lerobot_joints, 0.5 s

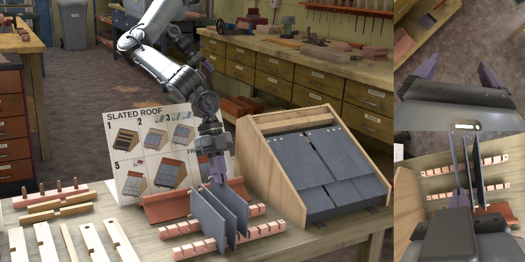R joints -51 18 73 80 -45 -35 79, -93 -787 140, 1 -47 -88, -100 -2 0, 4. L joints -3 74 -38 102 -15 -2 -147, 428 383 140, 55 -38 -74, -75 -61 -25, 94. Torso joints 544. Base. Camera -598 -1732 671, 39 85 -35, 91 -41 1
{"right_j1.pos": -50.6, "right_j2.pos": 18.3, "right_j3.pos": 73.0, "right_j4.pos": 79.7, "right_j5.pos": -45.4, "right_j6.pos": -35.3, "right_j7.pos": 78.7, "right_grip.pos": 5, "left_j1.pos": -3.4, "left_j2.pos": 73.9, "left_j3.pos": -38.3, "left_j4.pos": 101.5, "left_j5.pos": -14.5, "left_j6.pos": -1.7, "left_j7.pos": -146.5, "left_grip.pos": 100, "t1.pos": 543.7, "forward.pos": 0.0, "left.pos": 0.0, "turn_left.pos": 0.0}

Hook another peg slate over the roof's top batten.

{"right_j1.pos": -51.5, "right_j2.pos": 20.2, "right_j3.pos": 90.7, "right_j4.pos": 91.3, "right_j5.pos": -72.3, "right_j6.pos": -41.3, "right_j7.pos": 94.5, "right_grip.pos": 0, "left_j1.pos": -3.3, "left_j2.pos": 73.6, "left_j3.pos": -38.3, "left_j4.pos": 101.3, "left_j5.pos": -14.6, "left_j6.pos": -1.7, "left_j7.pos": -146.7, "left_grip.pos": 100, "t1.pos": 545.0, "forward.pos": -0.1, "left.pos": 0.0, "turn_left.pos": 0.0}
